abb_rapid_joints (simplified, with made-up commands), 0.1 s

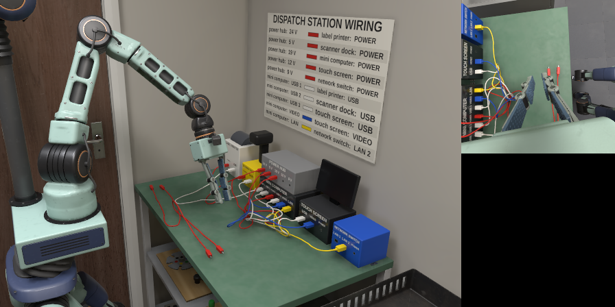R joints -53 27 -61 122 -1 37 76, 447 -102 168, 9 -41 -91, -98 -21 -1, 21. Torso joints 342. Base. Camera -78 -1112 730, 45 82 -35, 88 -48 1
MoveAbsJ [-53.0,26.8,-60.6,121.7,-0.8,37.1,75.5], v10, fine, tool0;
g_MoveTo 20.9;
Set_torso [341.7];
Set_base [0.0,0.0,0.0];

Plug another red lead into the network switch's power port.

MoveAbsJ [-47.8,31.9,-58.1,123.9,3.8,34.3,78.3], v300, fine, tool0;
Set_base [0.1,0.0,0.0];
